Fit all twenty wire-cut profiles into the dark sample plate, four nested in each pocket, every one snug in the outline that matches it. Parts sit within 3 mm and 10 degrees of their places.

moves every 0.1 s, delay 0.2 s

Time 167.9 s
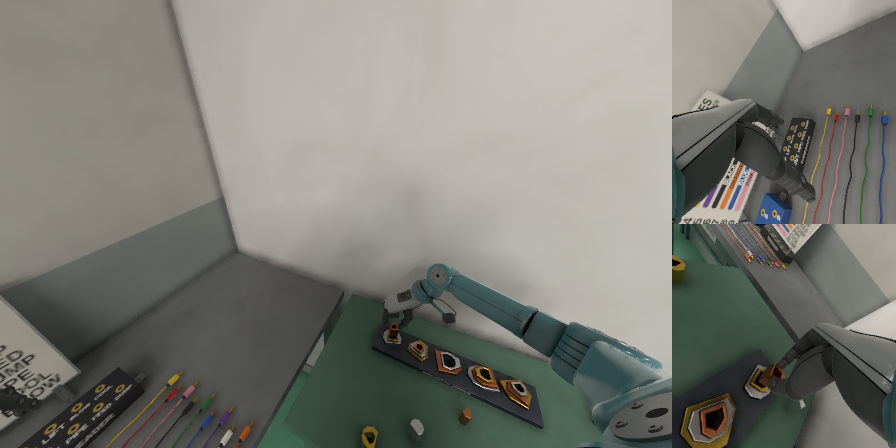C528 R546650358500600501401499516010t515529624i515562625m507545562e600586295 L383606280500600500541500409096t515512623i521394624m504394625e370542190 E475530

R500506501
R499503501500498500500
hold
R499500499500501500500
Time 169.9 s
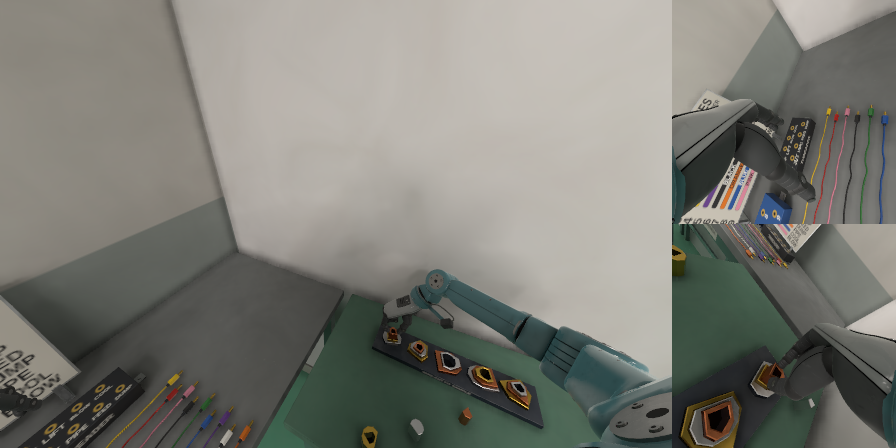C528 R545656359498600500401498516010t516529624i515562625m507545562e597589295 L383606280500600500541500409096t515512623i521394624m504394625e370542190 E475530

R500504500
hold
R500500500
hold
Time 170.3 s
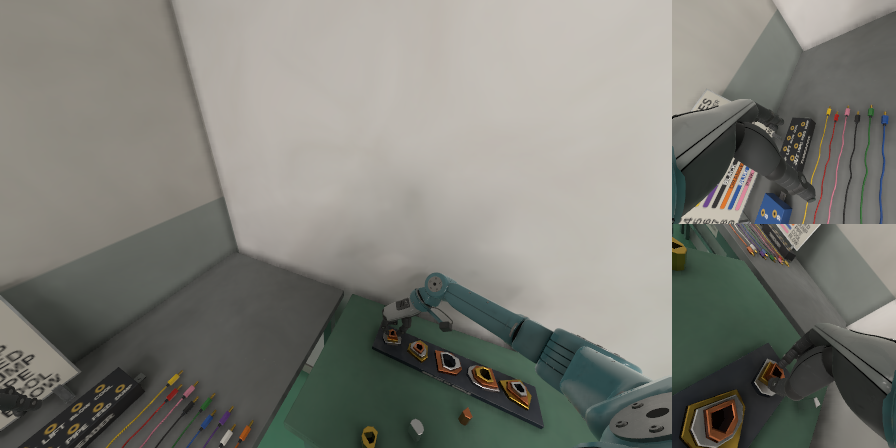C528 R545658359498600500401498516010t515529624i515562625m507545562e596590295 L383606280500600500541500409096t515512623i521394624m504394625e370542190 E475530

hold
Rt500507498i501492498
R500499500t500501500i500499500
Rt500499500i500501500
Rt500499500i500501500
Rt500498500i500502500
Rt500497500i500503500
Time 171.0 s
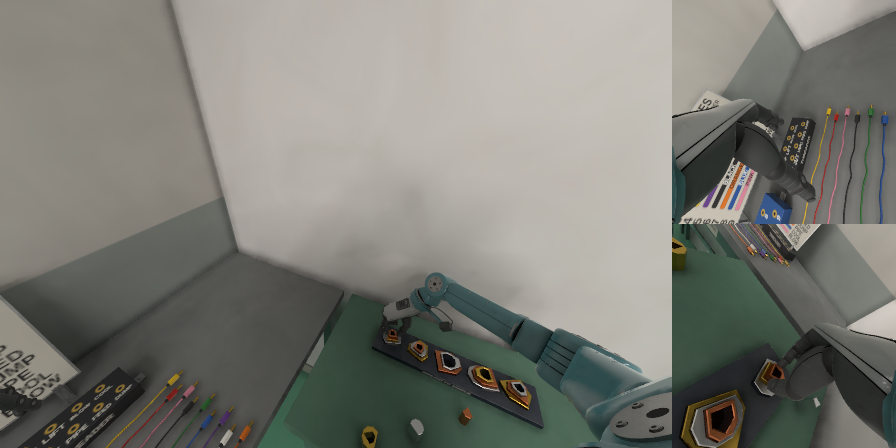C528 R545658359498600500401498516012t515527624i515564626m507545562e596590295 L383606280500600500541500409096t515512623i521394624m504394625e370542190 E475530

Rt500494500i500507500m500499504
Rt500496500m500498507
Rm500498507
Rm499500506
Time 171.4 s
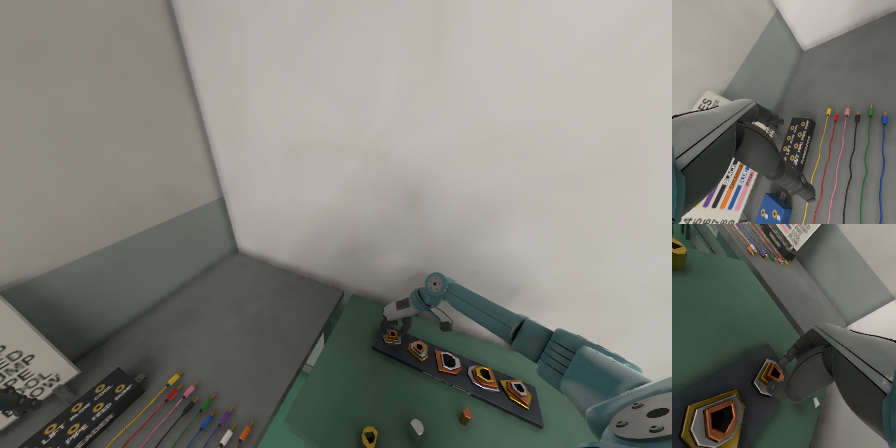C528 R545658359498600500401498516019t515522624i515570626m507543566e596590295 L383606280500600500541500409096t515512623i521394624m504394625e370542190 E475530

R500497500t500496500i500504500m499501505
R499492499t500491500i500510500
R497489494500497500500t500491500
R494488487500493500500m500500501
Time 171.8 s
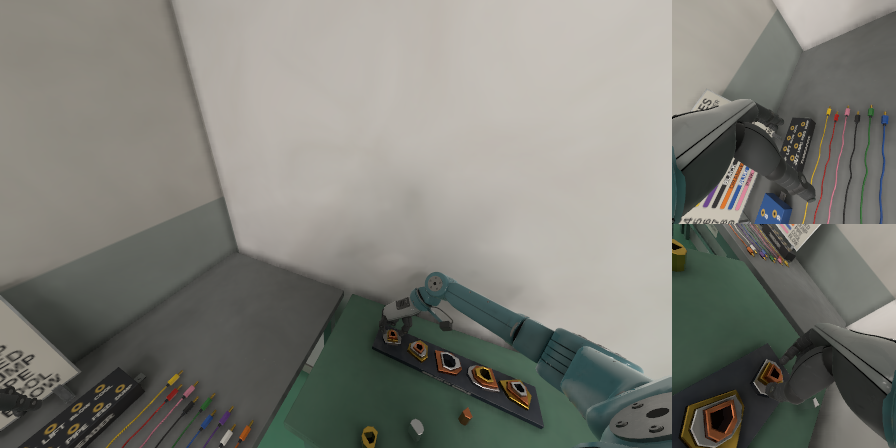C528 R545657359498600500401498516023t515520624i515574626m506543573e596590295 L383606280500600500541500409096t515512623i521394624m504394625e370542190 E475530

R489491476500489500500
R484496464500484500500
R480499455500479500500
R477500451500476500500
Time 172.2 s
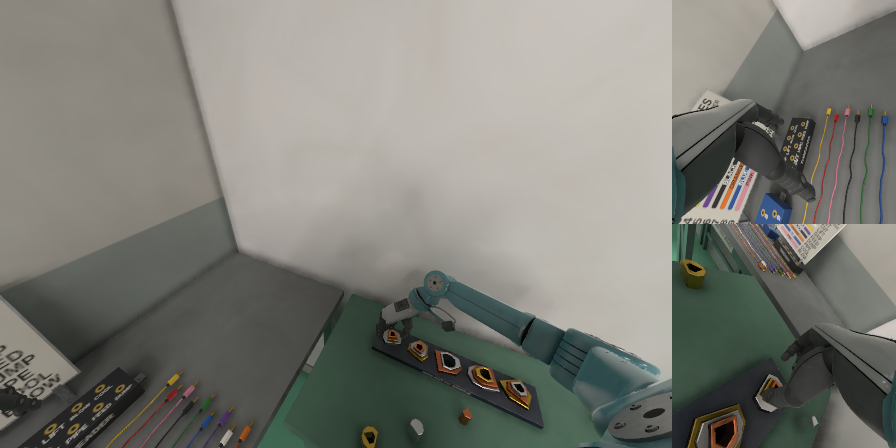C528 R541653349498600500400498501035t515512624i515581626m506543574e600588293 L383606280500600500541500409096t515512623i521394624m504394625e370542190 E475530

R476501449500476500500
R476500449500476500500
R476500448499475499500
R476500448499475499500
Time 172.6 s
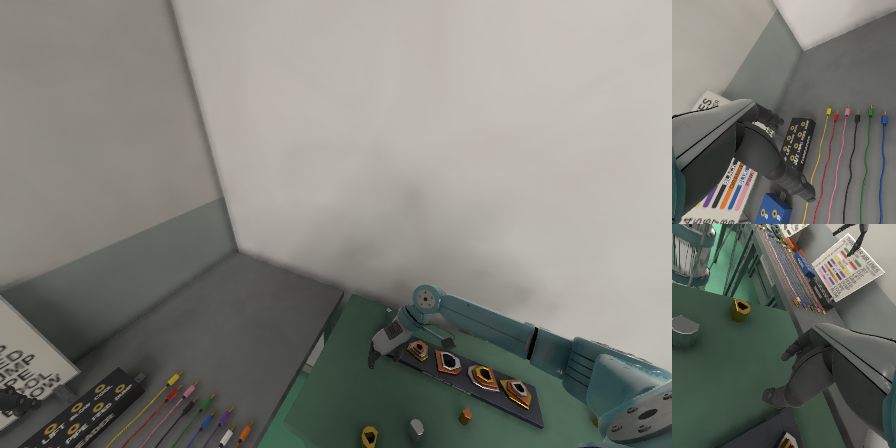C528 R531653328499600501406499466035t515512624i515581626m506543574e602589290 L383606280500600500541500409096t515512623i521394624m504394625e370542190 E475530

R477500452499477500500
R480501458500480500500
R484502466500484500500
R488502475499488500500
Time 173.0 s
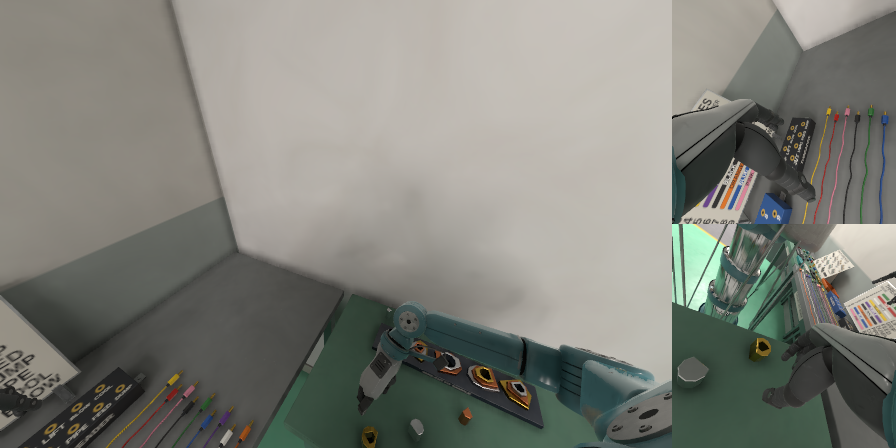C528 R521653308500600500422500437035t515512624i515581626m506543574e598593290 L383606280500600500541500409096t515512623i521394624m504394625e370542190 E475530

R493502485499493500500
R496502492500496500500
R498501496500498500500
hold
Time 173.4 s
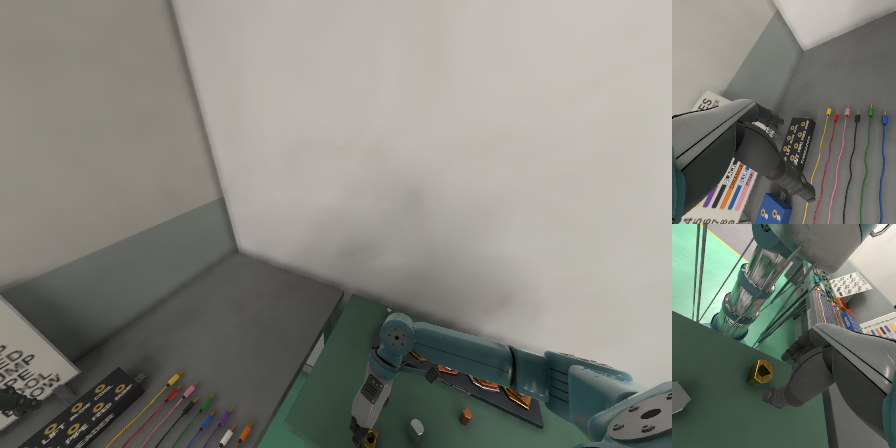C528 R517654301500600500431500428035t515512624i515581626m506543574e595595290 L383606280500600500541500409096t515512623i521394624m504394625e370542190 E475530

R500500500
hold
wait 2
R503508497t500504500i500497500
R506515494t500506500i500495500
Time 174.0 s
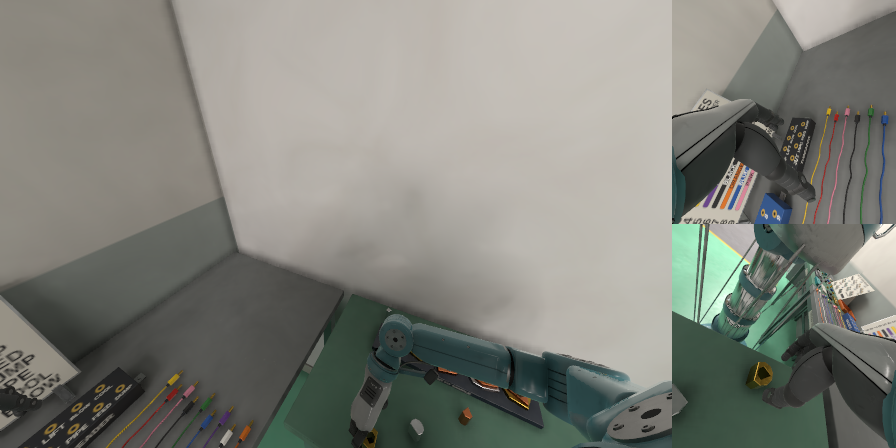C528 R517654300500600500431500428035t515512624i515581626m506543574e594596290 L383606280500600500541500409096t515512623i521394624m504394625e370542190 E475530

R506517495i500495500
R503515498t500504500i500494500
R500509499t500504500i500494500
R500503500i500494500
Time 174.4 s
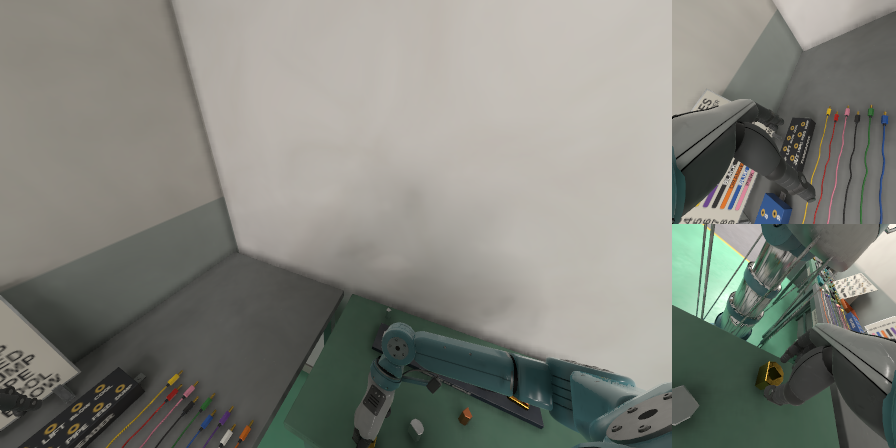C528 R519660299500600500431500428026t515518624i515575626m506543574e595597288 L383606280500600500541500409096t515512623i521394624m504394625e370542190 E475530

Rt500504500i500494500
R500500500t500504500i500494500
Rt500501500i500497499
Rt501506499i501492498m500500499
Rt501512497i502486496m500500497
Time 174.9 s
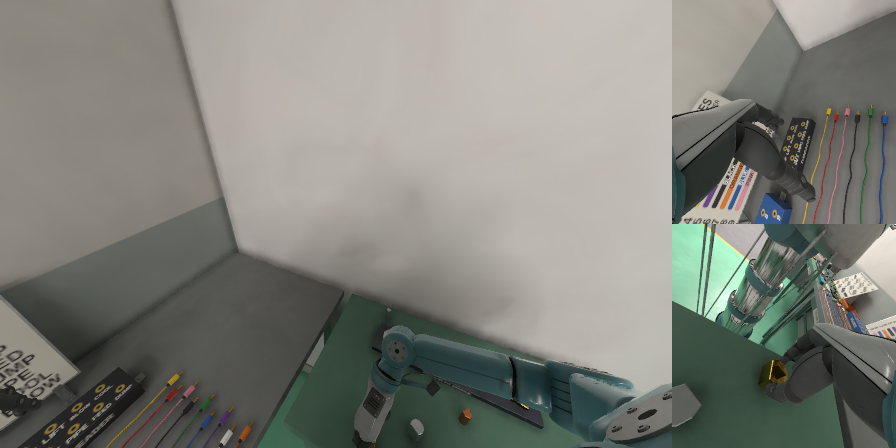C528 R519661298500600500431500428021t515521625i515570626m506543574e595597288 L383606280500600500541500409096t515512623i521394624m504394625e370542190 E475530

Rt501516497i502484496
Rt501515497m500500497
Rt501516497i502484496m500500497
Rm500500497
R500497500m500500497
R501491500500501500500
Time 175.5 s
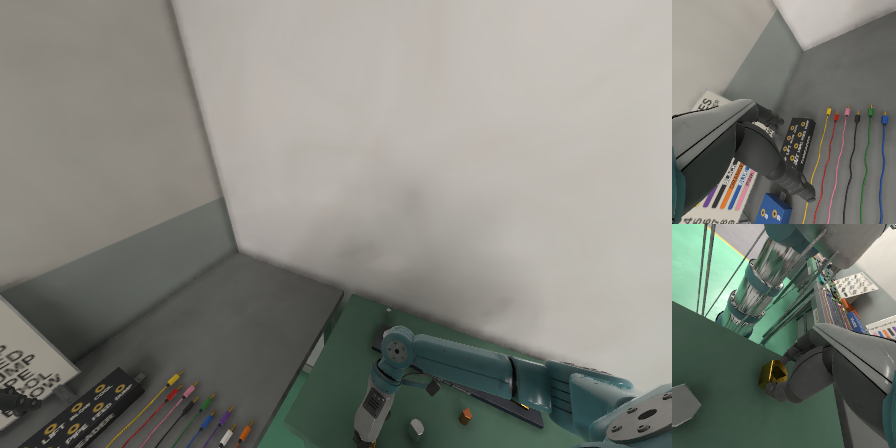C528 R519661298500600500431500428019t515522624i516569625m506543569e595597288 L383606280500600500541500409096t515512623i521394624m504394625e370542190 E475530

R504483503500506500500m500500497
R510477506500513500500
R517476511500522500500m500500497
R524482516500532500500
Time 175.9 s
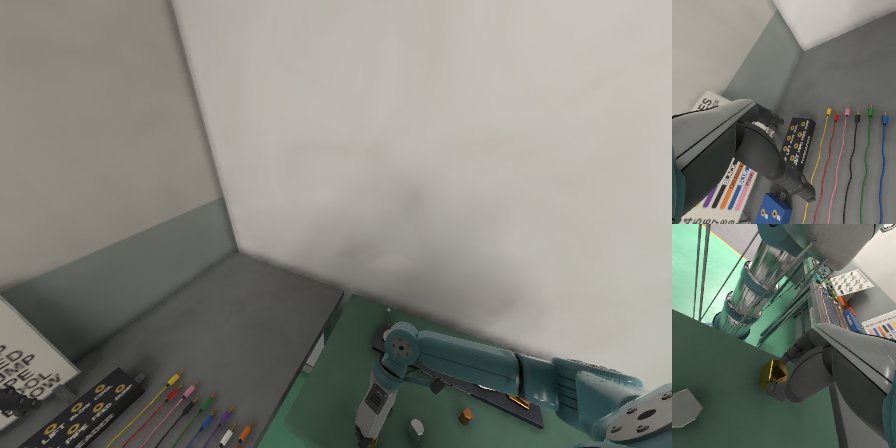C528 R520657299500600500427500432019t515522624i516569625m506543566e597595288 L383606280500600500541500409096t515512623i521394624m504394625e370542190 E475530

R528489519500538500500
R530494519500540500500m500501499
R530498520500541500500
R530499520500541500500
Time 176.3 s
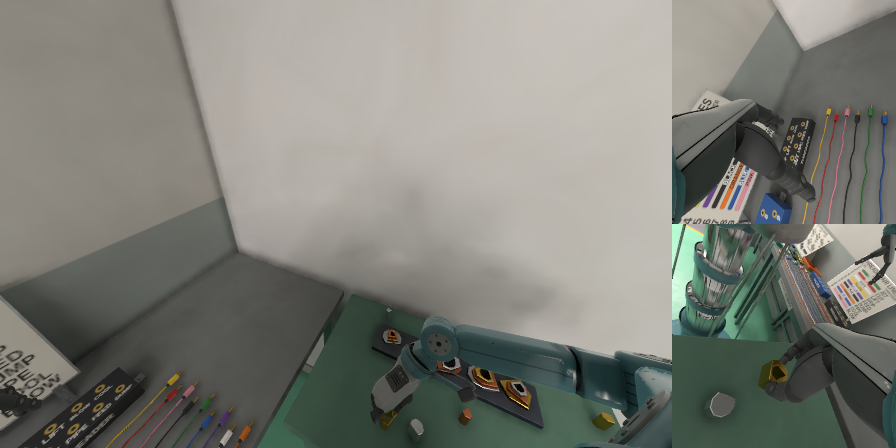C528 R532650307501600500402501480020t515522624i516569625m506544563e614579282 L383606280500600500541500409096t515512623i521394624m504394625e370542190 E475530

R530499520500541501500
R529499519500541501500e514489473
R528500519500541500500
R530500520501542499500
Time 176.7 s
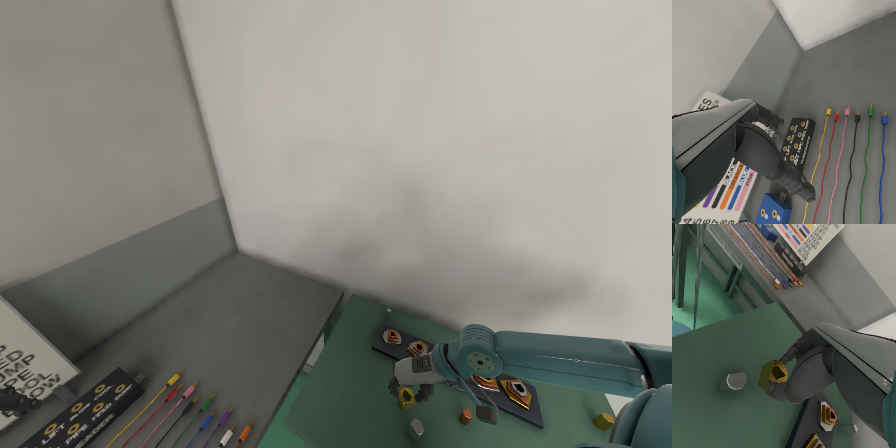C528 R543650314500600499405500532020t515522624i516569625m506544563e621568278 L383606280500600500541500409096t515512623i521394624m504394625e370542190 E475530

R532500521501542499500
R532500520501542499500
R532500520500542499500
R531500520500543499500
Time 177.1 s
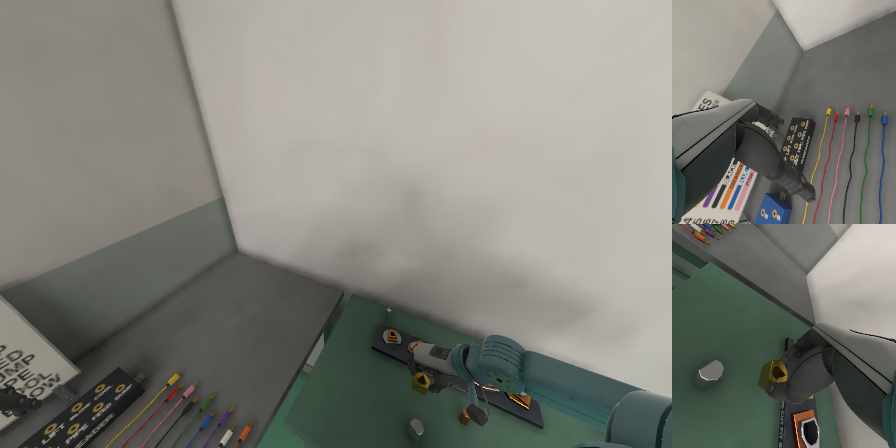C528 R558650323499600500445500584020t515522624i516569625m506544563e619582252 L383606280500600500541500409096t515512623i521394624m504394625e370542190 E475530

R530500520500543499500
R530500520500542499500
R528500519500540499500
R525501518500537500500
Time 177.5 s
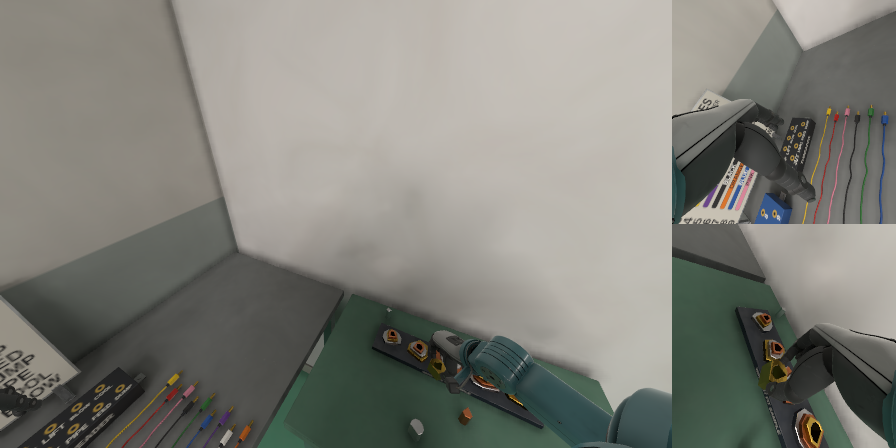C528 R571649331500600500503500600020t515522624i516569625m506544563e605598242 L383606280500600500541500409096t515512623i521394624m504394625e370542190 E475530

R520500515500530500500
R514500510500522499500
R508500506500515499500
R504500504500508500500
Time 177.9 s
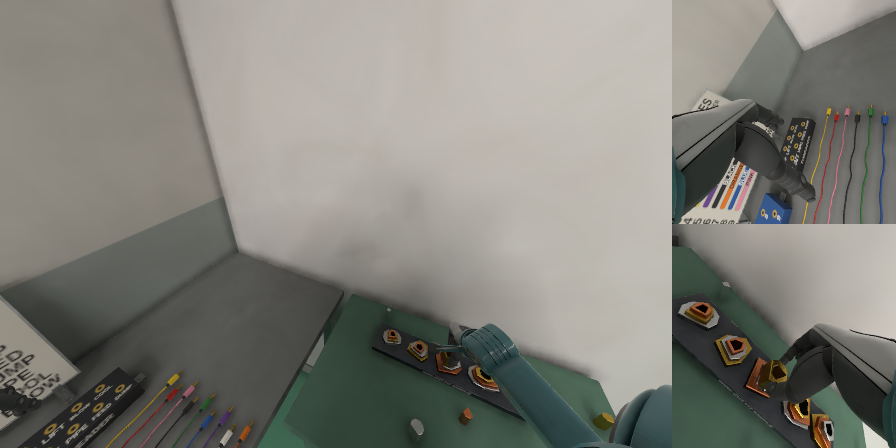C528 R580649337500600500543500590020t515522624i516569625m506544563e595606245 L383606280500600500541500409096t515512623i521394624m504394625e370542190 E475530

R502500502500504500500
hold
hold
hold
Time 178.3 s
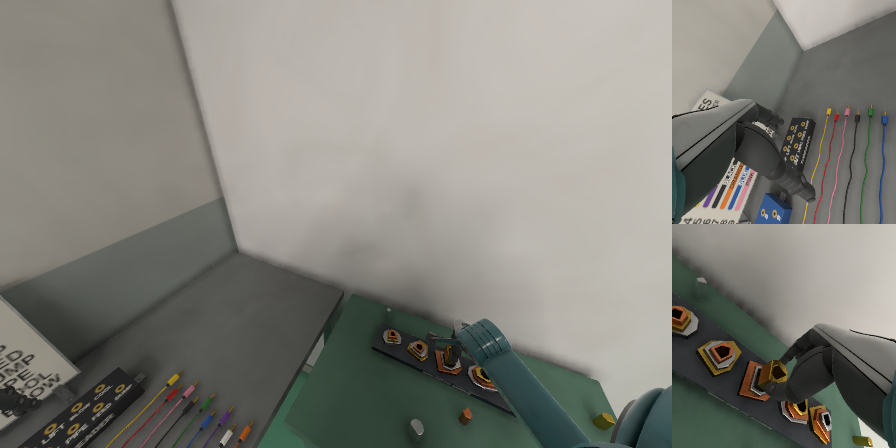C528 R582650338500600500553500585020t515522624i516569625m506544563e591609247 L383606280500600500541500409096t515512623i521394624m504394625e370542190 E475530

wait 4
R500503500
R500507501499500500500
R500507501t502516496m500501500
R500505501e502499501
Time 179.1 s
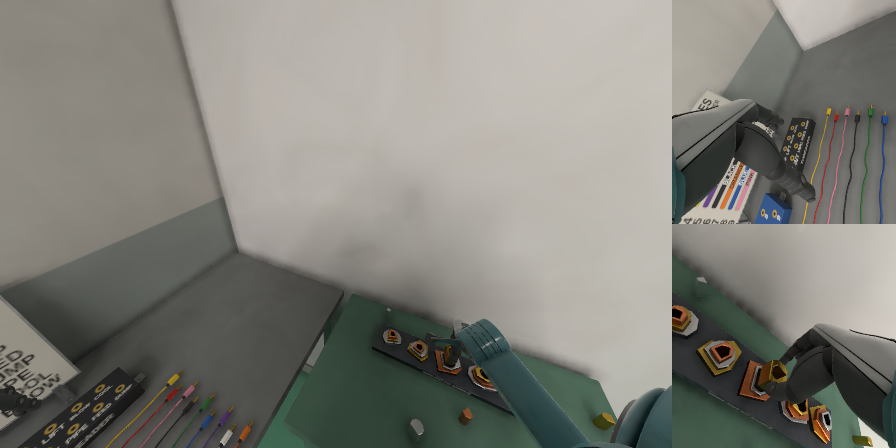C528 R582650338500600500553500585020t515522624i516569625m506544563e591609247 L383606280500600500541500409096t515512623i521394624m504394625e370542190 E475530

R499503500
R499501499500499500500
R499500499500500500500
R500500499500502500500
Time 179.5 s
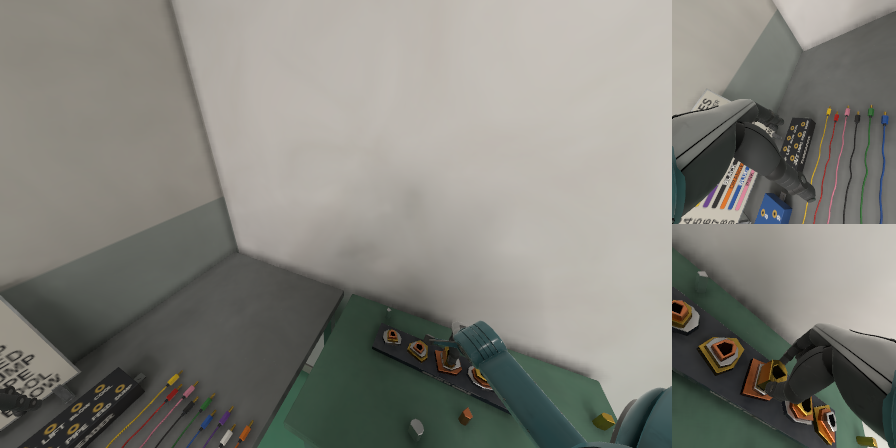C528 R582653339500600499553501585020t516522624i516569625m506545563e591609248 L383606280500600500541500409096t515512623i521394624m504394625e370542190 E475530

R501501500
R501501500500500500500
R500501501500498500500
R500501501
